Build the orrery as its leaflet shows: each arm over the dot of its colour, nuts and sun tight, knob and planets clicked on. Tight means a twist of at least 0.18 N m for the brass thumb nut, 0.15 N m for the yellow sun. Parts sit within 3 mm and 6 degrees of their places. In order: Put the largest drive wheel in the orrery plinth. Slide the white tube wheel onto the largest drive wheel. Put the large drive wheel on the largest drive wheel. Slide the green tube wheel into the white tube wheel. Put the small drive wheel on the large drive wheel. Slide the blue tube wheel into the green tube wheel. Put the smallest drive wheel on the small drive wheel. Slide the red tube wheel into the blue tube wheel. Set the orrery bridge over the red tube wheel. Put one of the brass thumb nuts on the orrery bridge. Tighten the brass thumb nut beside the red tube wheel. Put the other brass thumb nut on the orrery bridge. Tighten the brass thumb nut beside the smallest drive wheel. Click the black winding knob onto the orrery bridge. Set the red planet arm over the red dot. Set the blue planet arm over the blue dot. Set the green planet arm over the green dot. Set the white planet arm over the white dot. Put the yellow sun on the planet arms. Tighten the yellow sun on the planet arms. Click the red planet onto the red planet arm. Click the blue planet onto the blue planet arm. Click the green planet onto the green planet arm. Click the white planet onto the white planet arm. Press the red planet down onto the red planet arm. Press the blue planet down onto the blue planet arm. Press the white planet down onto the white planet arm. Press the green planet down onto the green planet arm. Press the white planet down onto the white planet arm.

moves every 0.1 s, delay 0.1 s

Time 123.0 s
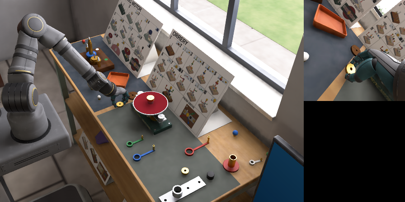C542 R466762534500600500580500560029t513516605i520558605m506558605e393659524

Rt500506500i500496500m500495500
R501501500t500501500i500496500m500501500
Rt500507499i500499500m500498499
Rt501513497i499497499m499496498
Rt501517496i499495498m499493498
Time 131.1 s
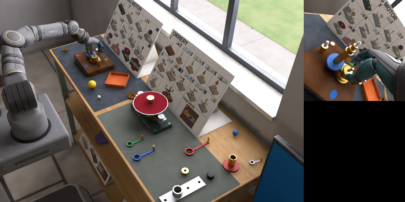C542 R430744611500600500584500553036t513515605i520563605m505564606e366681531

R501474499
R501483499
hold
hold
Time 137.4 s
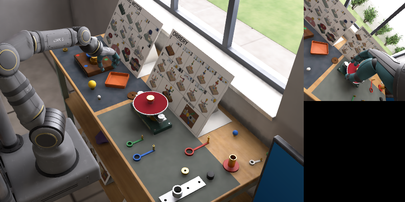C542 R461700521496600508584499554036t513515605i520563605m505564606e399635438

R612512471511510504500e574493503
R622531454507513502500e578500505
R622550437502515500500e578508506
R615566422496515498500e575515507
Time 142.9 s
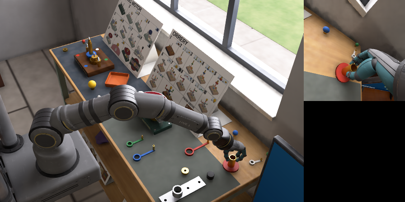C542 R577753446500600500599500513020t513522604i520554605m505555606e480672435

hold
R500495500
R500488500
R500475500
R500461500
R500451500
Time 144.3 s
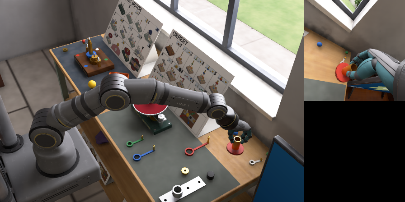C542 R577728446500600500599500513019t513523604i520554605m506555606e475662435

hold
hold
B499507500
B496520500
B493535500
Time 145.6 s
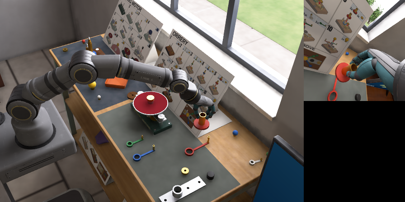C542 R548727479500600500599500513019t513523604i520554605m506555606e447662467

B497517500
hold
hold
hold
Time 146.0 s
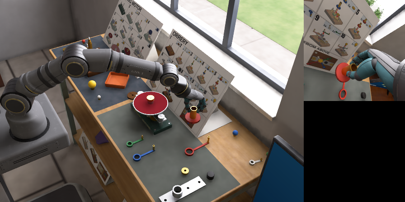C542 R542727485500600500599500513019t513523604i520554605m506555606e441662474

hold
hold
hold
R493496507500498500500
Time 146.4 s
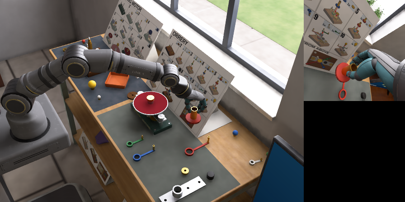C542 R543727485500600500599500513019t513523604i520554605m506555606e441662474

R486492516500496500500
R474488530500493500500
R464486541500490500500
R457486549500488500500
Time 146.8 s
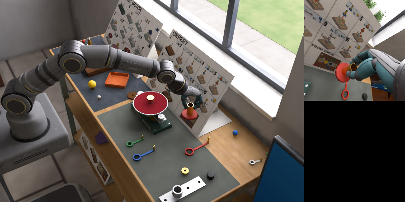C542 R538725490500600500599500517019t513523604i520554605m506555606e438658474

R453487553500487500500
R452487554500487501500
R451488555500487501500
R451488555500487501500
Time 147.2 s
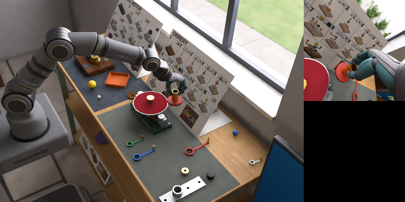C542 R523721507500600500595500531019t513523604i520554605m506555606e429648478

R451488555500487500500
R451489555500487500500
R451489555500486501500
R451490555500486501500
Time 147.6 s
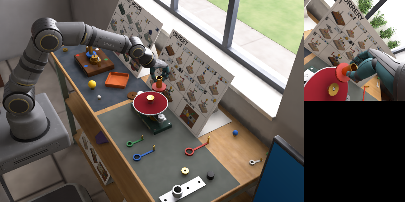C542 R508718525501600500590499544019t513523604i520554605m506555606e420642481

R452490555500486501500
R452490555500487500500
R452491556500487500500
R451491555500487500500
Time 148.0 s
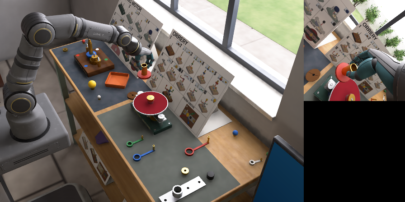C542 R494715540500600500583500556019t513523604i520554605m506555606e413639484

R451491555500487501500
R451492555500486501500
R451492555500486501500
R451493556501486500500
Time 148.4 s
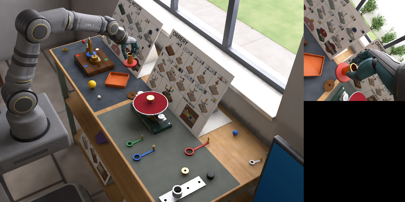C542 R476712560500600499573500569019t513523604i520554605m506555606e408638487

R452493555501487500500
R451494556501487500500
R451494556500487500500
R451496555500486500500
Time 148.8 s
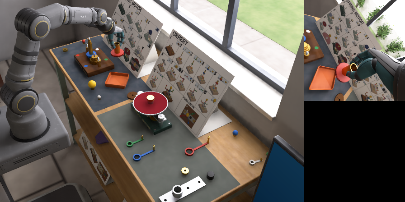C542 R461710578500600500562500579019t513523604i520554605m506555606e406638492

R451496555500486500500
R452498555500486500500
R451499556501487500500
R451501555501487501500
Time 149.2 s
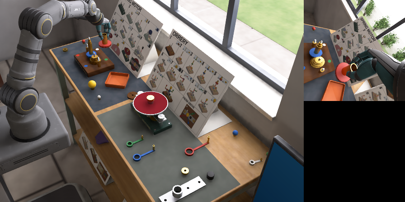C542 R445709596500600499549501587019t513523604i520554605m506555606e406642500

R452504554501487500500
R454509552501487500500
R457517548501488500500
R469523535501491500500
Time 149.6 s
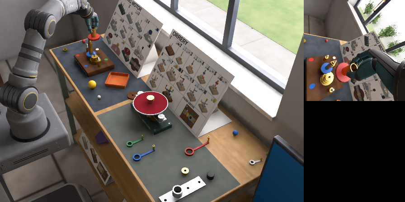C542 R429711613500600500536500593019t513523604i520554605m506555606e405649511

R482527519
R494520507
hold
hold
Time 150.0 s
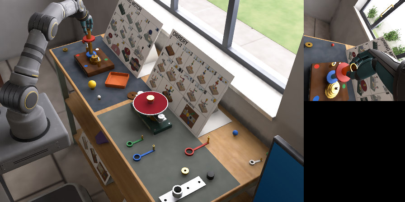C542 R423719620500600500531500595019t513523604i520554605m506555606e405655519

R501500499
hold
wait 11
R501501498
R500506497
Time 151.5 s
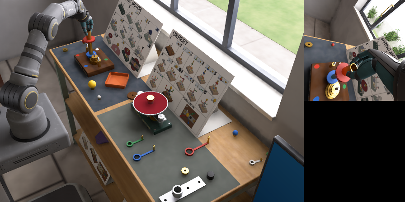C542 R423719620500600500531500595019t513523604i520554605m506555606e405656519

R500510497
R500511498
R500510499499489500500
R500507499499471500500
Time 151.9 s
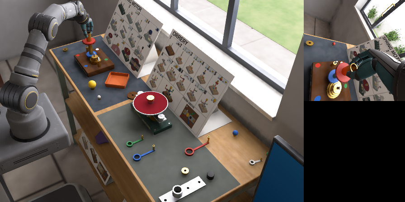C542 R423722620500600500530500595019t513523604i520554605m506555606e405656519

R501503499500474500500
R502501499500500501500
R501500499500531501500
R499499499500552500500
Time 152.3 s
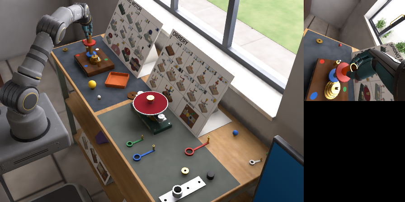C542 R423724620500600499514501599019t513523604i520554605m506555606e411658518

hold
R501497500502506499500
R502499499502481499500
R503502499501477500500
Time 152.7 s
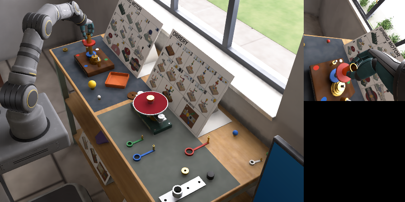C542 R423724620500600499546501589019t513523604i520554605m506555606e399656521

hold
R500501500
hold
hold
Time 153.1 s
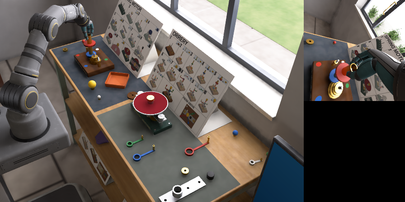C542 R423725620500600500531500595019t513523604i520554605m506555606e405657520

hold
R501507499
R502516499500499500500
R502528499
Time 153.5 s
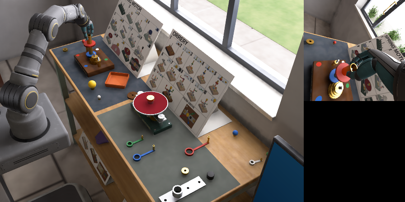C542 R423726620500600500531500595019t513523604i520554605m506555606e405657520

R501533499
R501532499
R500526499
R501516499
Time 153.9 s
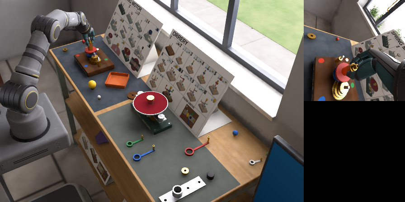C542 R423736620500600500530500595019t513523604i520554605m506555606e405660522

hold
hold
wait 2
Rt501507498i500497499m499496498
Rt501500500i500499500m500499500
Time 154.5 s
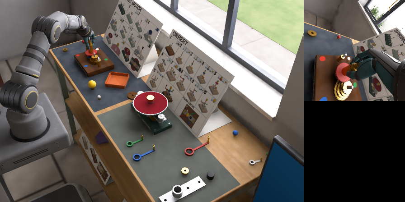C542 R423739620500600500530500595019t513523604i520554605m506555606e405661523

Rt500499500i500501500m500501500
Rt500499500i500502500m501502500
Rt499499500i500503500m500503500
Rt500498500i500503500m500503500
Rt500495500i500506500m500506500
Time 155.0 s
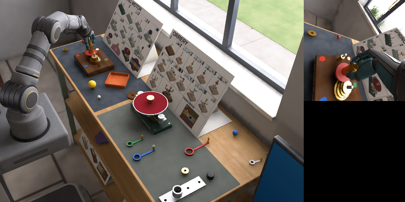C542 R423739620500600500530500595024t513520605i520556605m506557606e405661523

Rt500496500
Rm500503500
hold
hold
hold
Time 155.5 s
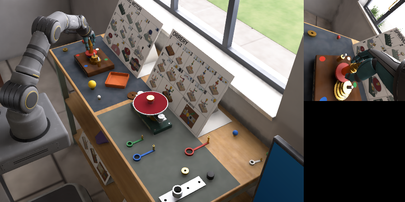C542 R423739620500600500530500595033t513516605i520562605m506563606e405661523

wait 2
R500490500
R500479499
R501466498
R502458496500501500500
R504457491500502500500
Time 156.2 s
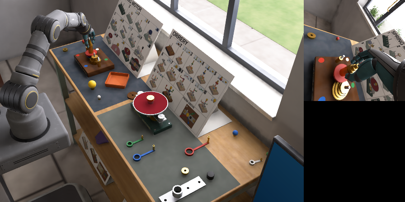C542 R423734620500600500530500595033t513516605i520562605m506563606e405659522

R507460486500503500500
R513473476500505500500
R517489469500507500500
R518513467500507500500
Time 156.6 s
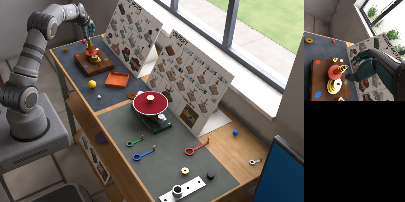C542 R425722616500600500533500595033t513516605i520562605m506563606e405653516

R516532470500507500500
R511540478
R507537487
R503524493
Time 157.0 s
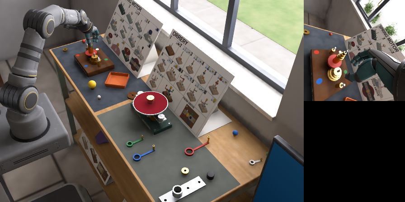C542 R430729607500600500540500592033t513516605i520562605m506563606e404649512

hold
hold
hold
hold
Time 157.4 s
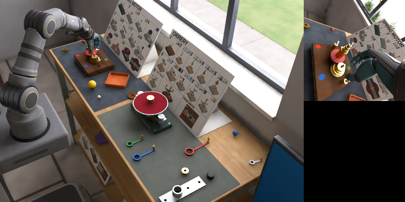C542 R431735605500600500540500592033t513516605i520562605m506563606e404650514

hold
B499493500
B496482500
B493467500
B491455499
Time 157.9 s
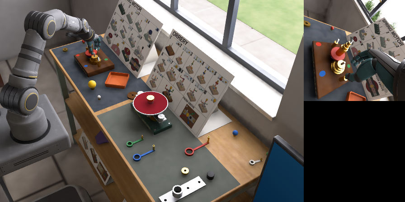C542 R431735603500600500540500592033t513516605i520562605m506563606e405650511

B490444499
B488438500
B487433500
R500500500 B486433499
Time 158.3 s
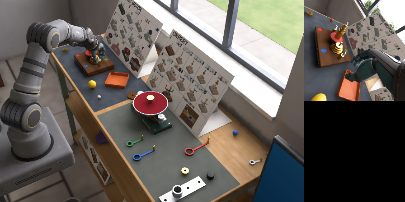C542 R440735580500600500540500592033t513516605i520562605m506563606e412650491

B487435499
B489441500
B491450500
B492461500
